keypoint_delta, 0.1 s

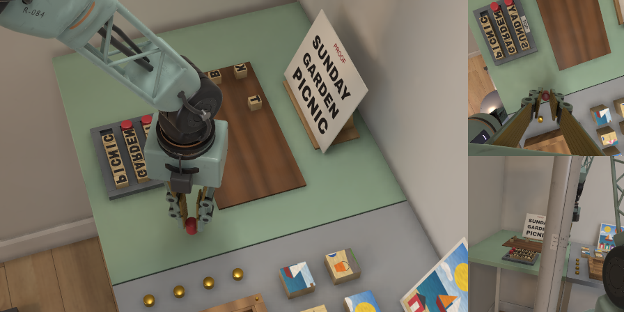R -60 1193 720, 0 100 0, 99 0 -15, 20. Camera 1274, 1 81 58, 100 -1 0

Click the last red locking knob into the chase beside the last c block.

R466495547509500493489500502
